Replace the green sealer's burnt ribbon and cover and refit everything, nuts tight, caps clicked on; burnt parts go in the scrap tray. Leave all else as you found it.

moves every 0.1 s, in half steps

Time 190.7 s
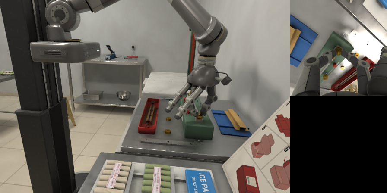C518 R554565407500600500406500466014t500480676i530625657m500518678r470625657e500438466

R500506500500616500500
R500506500500614500500m500499500
R500506500498614501500e512550548
R501506502498614501500
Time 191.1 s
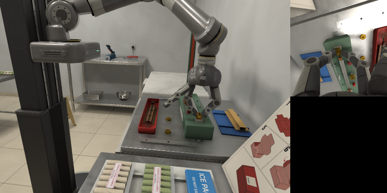C518 R555565407500600500413500550014t500480676i530625657m500517678r470625657e503447475

R501506502500608500500t500501500
R500506500500572500500
R500506500500530500500
hold
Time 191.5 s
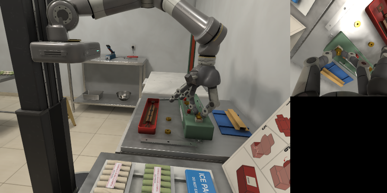C518 R555565407500600500442500582014t500481676i530625657m500518678r470625657e504453481

hold
R500498500t500496500m500503499
R500490500500492500500t500499500m500499499
R500492500500454500500
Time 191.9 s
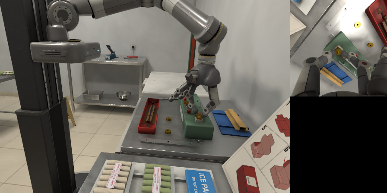C518 R555564407500600500436500577016t500479676i530625657m500518677r470625657e504452480

R500496500500414500500t500502500m500498500
R501498497500394500500
R501498497500390500500m500500501
R500498500500388500500
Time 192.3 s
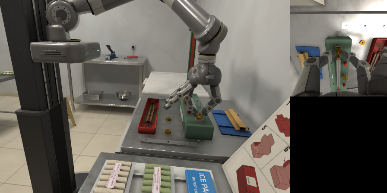C518 R555564407500600500400500507013t500481676i530625657m500517678r470625657e502444473

R500498500500388500500
R500498500500388500500
R502500499500388500500
R499500498500388500500
